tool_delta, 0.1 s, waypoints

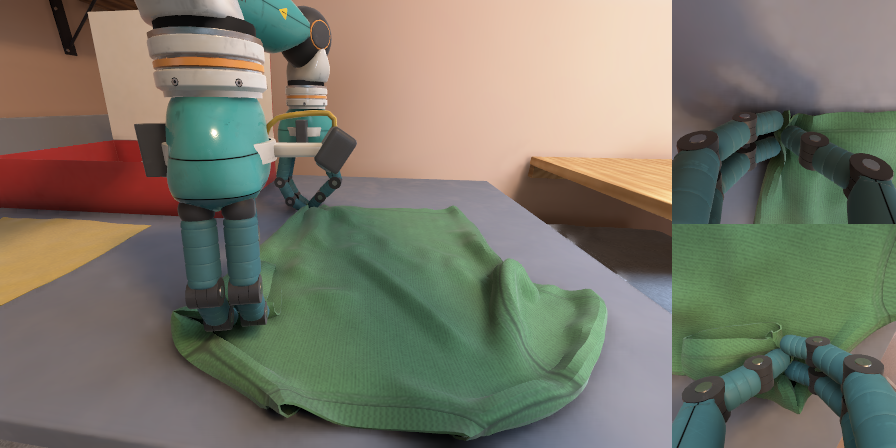R -71 142 189, 0 100 0, 12 0 -99, 0, tips 0 -4 142, 12 5 144, -12 7 145. L -44 151 465, -1 100 0, 99 1 -13, 0, tips 0 6 141, 12 -9 144, -12 -10 144. Base. Head 8 22. Camera 965, 0 37 93, 100 0 0

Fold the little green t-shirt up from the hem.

R500499500500500500500t500516491i500487494m500487494 L500502504500500500500t500498499i500506498m500504499 B500500500 E502499
